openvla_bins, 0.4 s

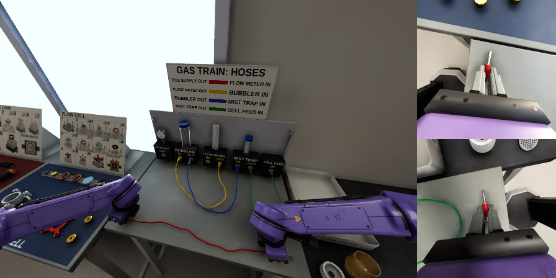R 225 369 449, 35 81 47, -20 55 -81, 13. L -325 306 541, -34 73 59, 21 -55 81, 13. Base. Camera 1425, 0 -82 -57

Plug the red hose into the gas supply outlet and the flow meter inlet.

127 123 125 129 127 127 1 128 123 124 128 129 129 1 128 128 128
